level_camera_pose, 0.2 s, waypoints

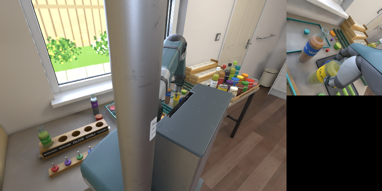R 279 598 992, 0 100 0, 42 0 91, 39, tips 15 21 124, 21 75 125, 4 74 125. Base. Camera 1518, 1 53 85, 100 -2 0
R570649498500600500542500591039t500500500i500500500m500500500 B500500500

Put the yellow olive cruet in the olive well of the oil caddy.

R570640498499600500542500591024t502522494i499484496m500492498
